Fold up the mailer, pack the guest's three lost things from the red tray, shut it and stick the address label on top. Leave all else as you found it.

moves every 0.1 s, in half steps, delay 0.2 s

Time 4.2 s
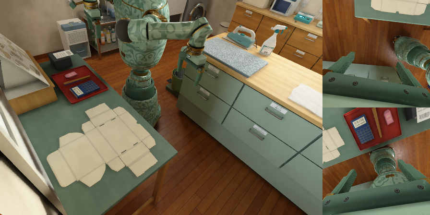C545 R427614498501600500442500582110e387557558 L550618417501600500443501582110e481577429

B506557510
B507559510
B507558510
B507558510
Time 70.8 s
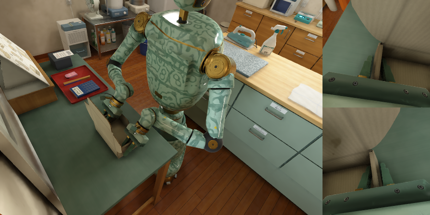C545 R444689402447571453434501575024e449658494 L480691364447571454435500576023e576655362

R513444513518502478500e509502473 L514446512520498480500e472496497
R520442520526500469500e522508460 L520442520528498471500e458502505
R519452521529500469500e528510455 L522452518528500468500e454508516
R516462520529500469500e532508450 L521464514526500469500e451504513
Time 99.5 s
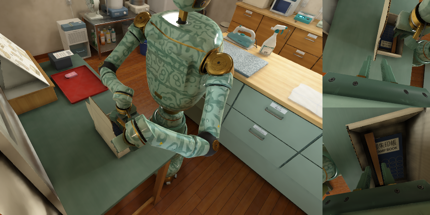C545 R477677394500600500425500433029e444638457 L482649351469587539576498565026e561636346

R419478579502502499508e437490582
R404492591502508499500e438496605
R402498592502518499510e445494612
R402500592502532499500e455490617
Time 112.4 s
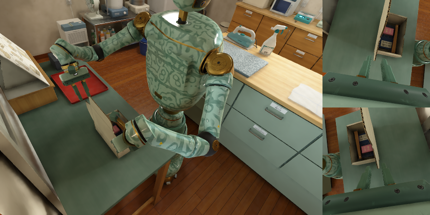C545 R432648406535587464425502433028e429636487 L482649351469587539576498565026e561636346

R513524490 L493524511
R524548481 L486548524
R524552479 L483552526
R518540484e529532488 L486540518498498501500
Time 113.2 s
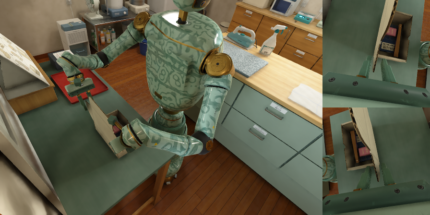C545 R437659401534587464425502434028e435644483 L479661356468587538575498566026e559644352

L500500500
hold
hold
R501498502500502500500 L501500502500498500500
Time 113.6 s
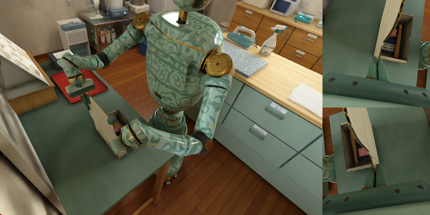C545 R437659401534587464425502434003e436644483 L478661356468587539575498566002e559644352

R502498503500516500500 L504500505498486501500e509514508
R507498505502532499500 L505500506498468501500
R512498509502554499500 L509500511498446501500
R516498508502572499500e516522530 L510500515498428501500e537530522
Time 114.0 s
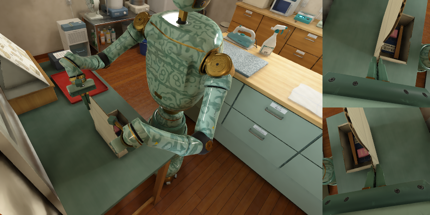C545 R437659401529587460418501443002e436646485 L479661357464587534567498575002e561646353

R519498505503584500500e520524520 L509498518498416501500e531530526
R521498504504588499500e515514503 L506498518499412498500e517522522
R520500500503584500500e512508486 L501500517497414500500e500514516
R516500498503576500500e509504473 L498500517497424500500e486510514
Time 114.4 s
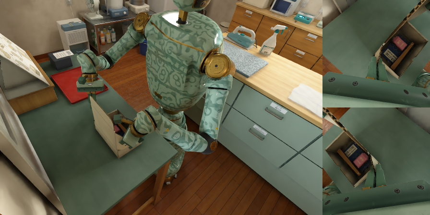C545 R441659403501587450400501500002e440651490 L481661360452587508513498599002e568652358

R509498498502548499500 L499498511497454500500
L500498503497486500500
hold
hold
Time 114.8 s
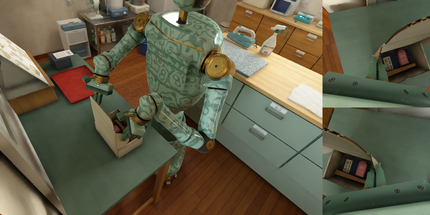C545 R443659402483587453406501535002e442652487 L480661363453588490478499597002e566653360

R494500502502468499500 L501500492498532501500
R488500504502434499500e486492524 L502500486500564500500e517492486
R484500502500422497500e485490517 L499500483500578500500e507488487
R486500501500428497524e487488506 L499500486498572501524e494486487
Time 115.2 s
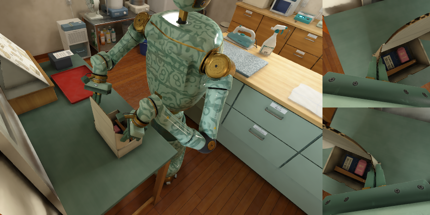C545 R442659402495587451401501511002e440651489 L481661361452588503501498600002e568652358

R492500499499456498500e490490500 L498500491497544502500
hold
R500498503 L500498500498502501500
R501496504 L503496500
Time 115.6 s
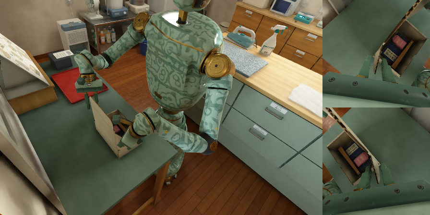C545 R440659402513587452403502476026e438649490 L480661359455587519536498593026e567650356

R497484510 L510484497
R495470517 L518468494
R493452526 L525452490
R489448531502504496508 L530448486505494496508
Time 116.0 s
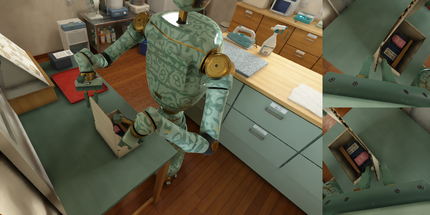C545 R439657404513587452403502477026e437648491 L481659358454587519536498593026e567649355

R479476535511526471500e474472525 L533476477527472486500
R469510535519550447513e486484534 L531510468551450478509
R463528534525562435500e491490540 L529528462563438473500
R464532531524564433509e494494541 L529530462566436471509
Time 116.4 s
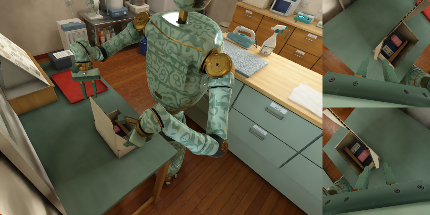C545 R435651411521587455403522496044e431641497 L488653353458587527516478596043e574640347

R476538524524566433500e503504536 L522538473566436471500
R487542513523560439500e510512525 L512542486559440474500
R500528500515538460500 L500528500536462484500
R510510490 L490510510
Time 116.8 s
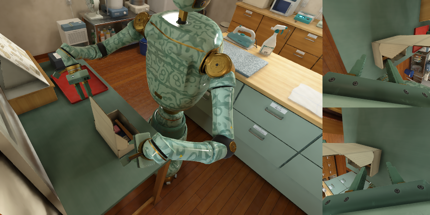C545 R430658416540580454429558539053e431641504 L492659347460580546471442576052e578638346

R513500487 L488500514502498499500
R513498490 L491498515
R518500496497500500500 L496500518502500503500
R523500500493500495500 L502500522505502506500
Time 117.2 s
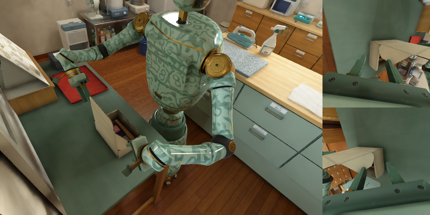C545 R431660414544577453441564549053e432642503 L490662349459577549459436565052e578640347

R528500501492500493500 L504502528505500506500
R532500498491498495500 L502502532506500508500
R531500494489494499500 L496502531503506510500e503522520
R529502488484486502500 L489502529498514517500e492526522
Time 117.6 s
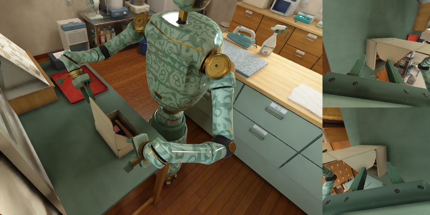C545 R436661414546573449443568546052e434645505 L491662354456573552461432563052e580642348

R521502478470470516500 L479502525486532531500e480530523
R516500469454452529500 L471502518475550545500e468534528
R512498463444442539500 L466498514465560558500e456534532
R509494460439438545500 L461494512459564565500e453532534
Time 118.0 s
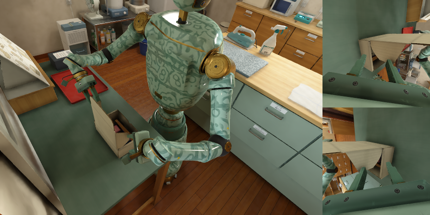C545 R441661409550566445428568516052e439651502 L487662360452566557493432573052e577649354

R510488461434438549500 L463488514456564567500e450528534
R512484463434440549500 L464484516458560566500e452522533
R514482466442446549500 L468482518456554560500e454516529
R515480470453454544482 L471482518458546551482e459510522
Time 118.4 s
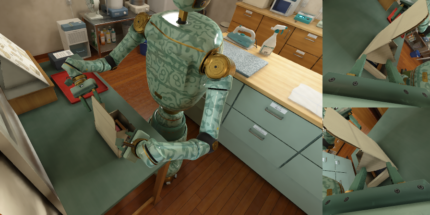C545 R443659401555558440417532455052e446656492 L480660362448558562555468577052e567655361

R513486477475474527500 L477488516474528528500e469504512
R511496481493492511475 L483494514492510509484
R513500484495500507500 L487498516495500507500
R517500489490500510490 L490500516490500510490
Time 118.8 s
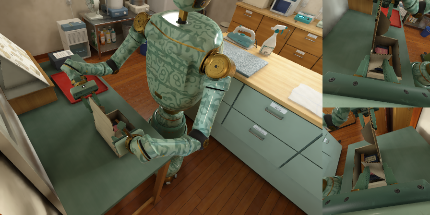C545 R445656396555558440425503434025e448656486 L475658365447558563575497566024e561656364

R518500494484500515500e534522498 L494502518487500516500
R517502499482500519486e544528504 L501502517482500519500
R518504504477502526500 L510506520477500526500
R522506508472502529500 L517508522475500530500
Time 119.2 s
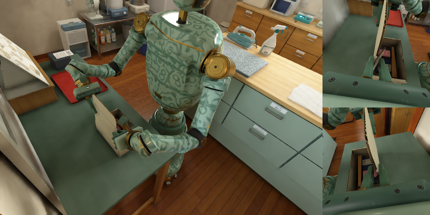C545 R449657395549557434426488434007e454660485 L474658369441557557575512565014e561660370

R526510513469502532500 L523514525470500533500e524546588
R526514517466502534500 L524516527466500537500e522544605
R525516519466502534500 L524520527467500536500e521536611
R522518518466502532500 L521522524468500533500e520526609
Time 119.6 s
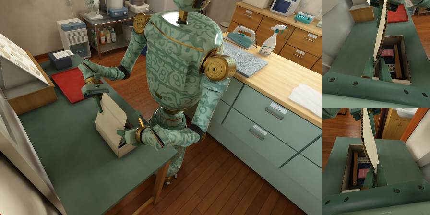C545 R453658397538554425432461438007e464666489 L477660372429553547569539561014e565666381

R518518516471504528500 L518522519471500531500e514516599
R514514512475504523500 L515520516476500524500e509508579
R508508507484502512500 L510514510487500513500e504504548
hold
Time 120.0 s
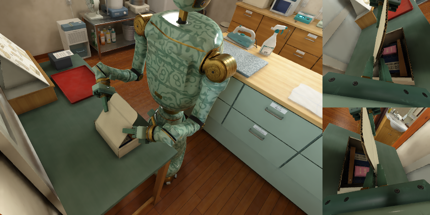C545 R457662401526544414445433450007e484672496 L482664376417543536556567549014e569672403

L498504501498502501500
hold
hold
R503502500494504502500 L512508496498500501516
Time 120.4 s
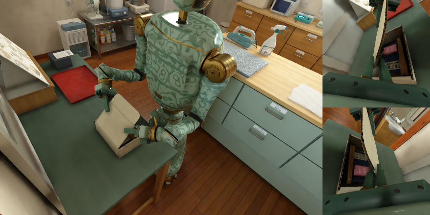C545 R458663402524542412449429452007e489673497 L482665377415540535553571546014e570673409

R504504502489504506500 L524512489495500504521
R508506504488502507500 L534508478497500505500
R508508504489500509500e535500506 L534500468498500501505
R507510505487498510500e538498506 L533488458512496480500
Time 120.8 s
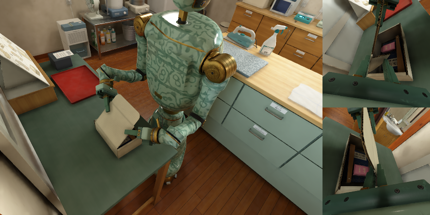C545 R458664402521539410450425456007e492673498 L486666375414539534551573545035e572673410

R507510505487500510500e535498508 L533474454528492455512
R505508503491500507500 L515456468531486435500
R504504502495500504500 L494442489528484422518
L478446520515484419500e462390309
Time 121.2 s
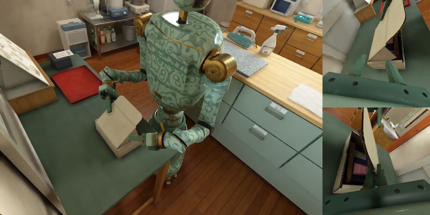C545 R459666403519533408457418462007e499673499 L492663367423553536564554555052e579671394

R501500502497500500500 L472460548502486422500e418382351
L464472567497492421522e380372386
L454488577497500418500e349364425
R500500500 L445502582497506416514e327366471
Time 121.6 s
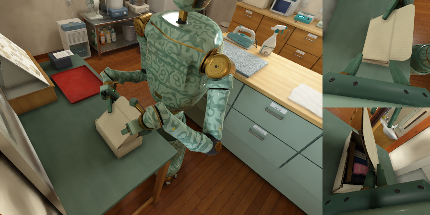C545 R460666403518533407459417463007e500673500 L487653373461585535576508565084e571650356

L440514585500512419500e325388520
L440522585506514427500e336404557
L448528574511512446500
L465530558511508466500
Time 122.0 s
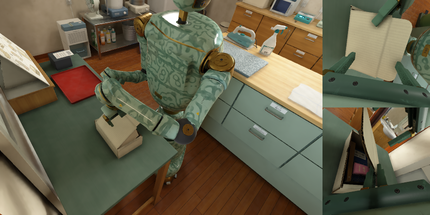C545 R460666403518533407459417463007e501673500 L476655390520592533570463561106e537623349

L487528538508506484500
L502522522
R500498500 L507518512
R500498500500500497500 L507514509
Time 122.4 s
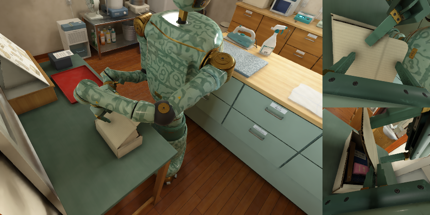C545 R460666403518533407458417463007e501672500 L471661400543583537562444555106e518616362

L505512506497500505500
L506514508489500511500
L506518508484500518500
L506520508480500523500
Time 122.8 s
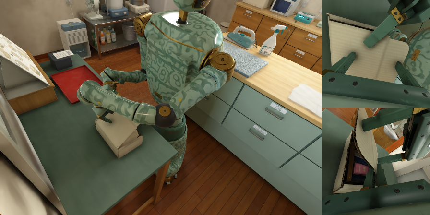C545 R460667403519533408459417462007e500672500 L472664401539586533564449557106e520619361

L504520505477500526500
L502520503475502527493
L498522501474502528500e520532500
L496522498475502527490
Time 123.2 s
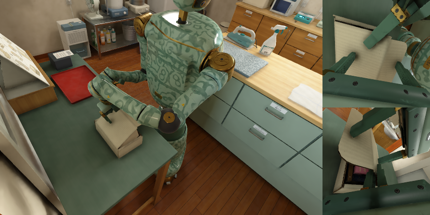C545 R460667403519534408459417461007e500672500 L472667402522596519572471563100e525624359

L493518495477500526500
L493516495477500526490
R502496499497500500500 L492514493479500525500
R501498502496500501500 L492514493480502520489
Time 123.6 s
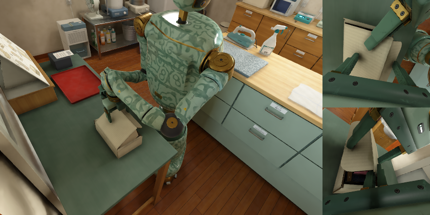C545 R460667403519534408458418462007e500672500 L471670401502600502575497566081e528629358

R504500502494500502500 L491512492484502518500
R501502502492502503500 L493512495486500514490e509522508
R505506503489500509500e512498519 L496514498487500513489
R505510506484500512500e511498530 L504518505489500511500
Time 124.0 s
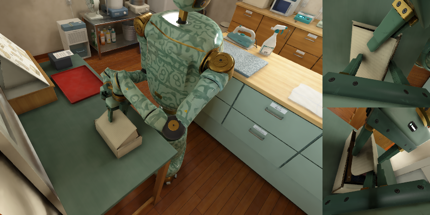C545 R460667403518532407461415464007e502672501 L469672399488599489574516565061e530632359

R508514507483500514500e519496528 L506518508495500507500
R507512505484500512500 L505514506502500499500
R504508505491500507500 L504510505
hold
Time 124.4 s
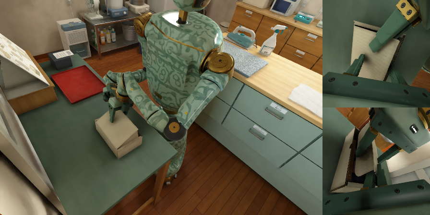C545 R461670404515524404471408473007e505672505 L470675400483597485573523564061e532635360

hold
R501498502498500497516 L500504503502500499503
R499498506 L500502503
R500496513499500498516 L501500502
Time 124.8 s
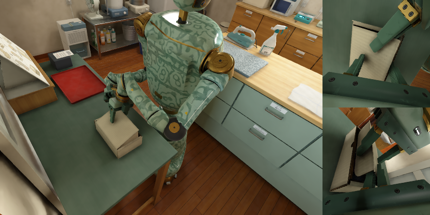C545 R461670404514523404472408474011e506671506 L470675400483597485573523564065e532636360

R497494525 L502502503
R495490539 L504506505500500500508
R491488550 L506504508507500492500
R490486556e499494544 L509498511513500484500
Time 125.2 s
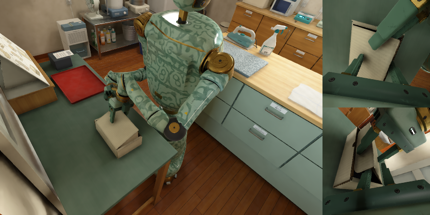C545 R461669409514522404472408474027e505671511 L471675400483597485573522564074e532636360

R489486564e500490551 L506498508511500489500
R486484572e497484561 L504500505
R477486571500504500500
R469490570503508500500
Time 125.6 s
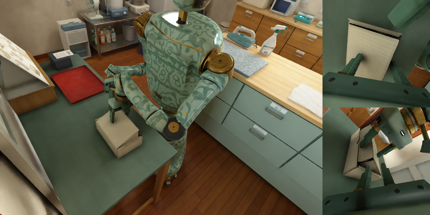C545 R459666421514522404472408474027e505670519 L472675401490599491574514565074e531634360

R456492583506510501500e493476562
R447490598506512501500e495470568 L501502502502500499495
R444488607505512503500e498464568 L500508500
R443486609505512503500e499462564 L499516498
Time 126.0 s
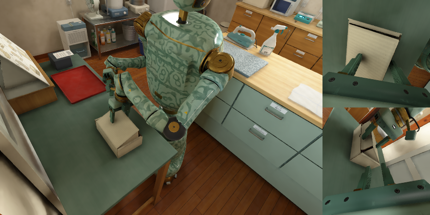C545 R450664441507526404470408473027e504663536 L472675401490599491574514566070e531634360

R442488607506514501500e499462557 L500518500508500491500
R439490607506514501500e500462551 L501518502515500483500
R439490607507514502500e497462545 L501516502517500479500
R436490606507514502500e492464542 L501514502516500482500
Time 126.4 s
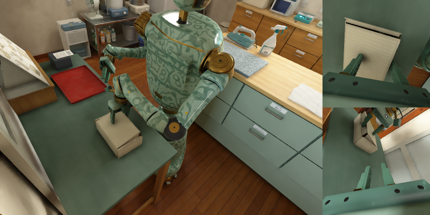C545 R440661462499529404469409472027e504657546 L472677402493600494575509566069e532636360

R434492603507514502500e484470535 L500512500514500486500
R428494600507514502500 L500512500510500490500
R424498598507514502500 L500506500505500493500
R420500596506514501500
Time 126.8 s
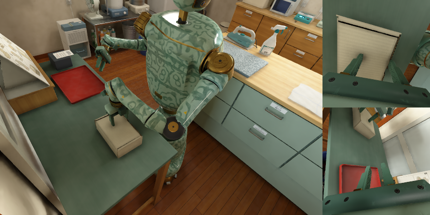C545 R425658487488535407468410471027e501648557 L472679402505600505575493566068e530636361

R415502590506514501500
R411502588507514502500
R407506586507514502500
R405508583508514501500
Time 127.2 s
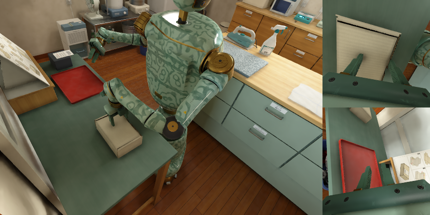C545 R410658504480538409466411470027e494644560 L472679402506600505575492566068e530635361

R404508578506512501500
R404508578
R404508578503504500500
R407508576e389462475
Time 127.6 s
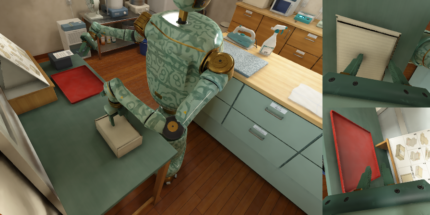C545 R390659522473540413465411470027e480640562 L472679402506600505575492566068e530635361

R426508558e397470466
R450506540e423476467
R473504521 L500506500502500499503
L500506500502500499503
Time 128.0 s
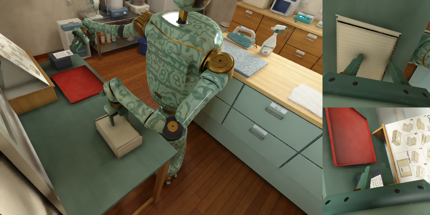C545 R372659537472540413465411470027e453631556 L472679402506600505575492566068e530635361

hold
hold
hold
hold
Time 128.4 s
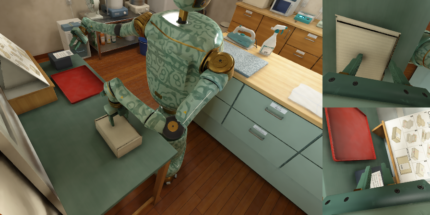C545 R370660538471541413465412470027e452630555 L472679402505600505575493566071e530635362

hold
hold
R499500498
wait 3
L503492500
L503478498502500499496
L504458489503500500500
L511448476504500505496
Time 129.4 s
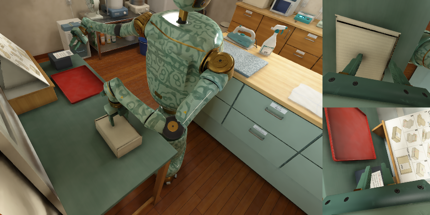C545 R370660538471541414465412470027e452631555 L472678402506600505575492566071e530634360

L523448449506500511500e542484457
R502500499 L532456424507500512495e566494451
L537474408507500512500e579504455
L536490400507500512495e586512463
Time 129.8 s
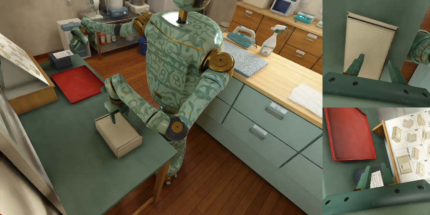C545 R370660538471541413465412470027e452631555 L475668394500600508575494566057e538630352

L538498399507500512500e586518473
L536498400506500511495e579514481
L536498400506500511500e576510486
L536500400506500511495e569508491
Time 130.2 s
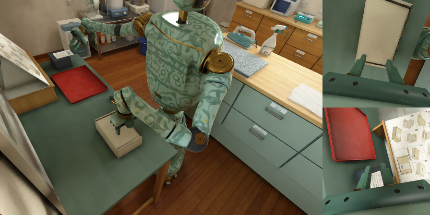C545 R370660538471541413465412470027e452631555 L481665375492599514575497566052e552632346

L538500399507500512500e563506493
L536498403507498512500e555504495
L529498424503498510500
L519498447501500507500
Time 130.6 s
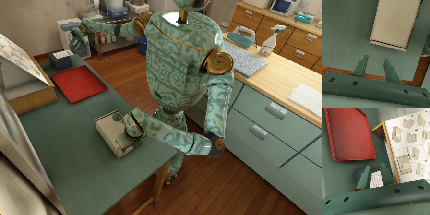C545 R370660538471541413465412469027e452631555 L489665351482596520575500566042e569634343

L510500474500500503500
L504500492500500500497
hold
hold
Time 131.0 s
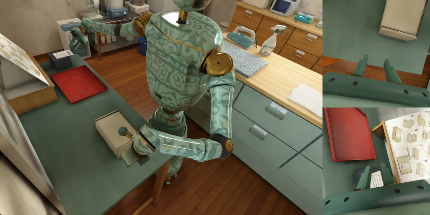C545 R370660538471541414465412469027e452631555 L493665341478595521575503566042e573634343

hold
hold
B499498500
B495491500
B491482500
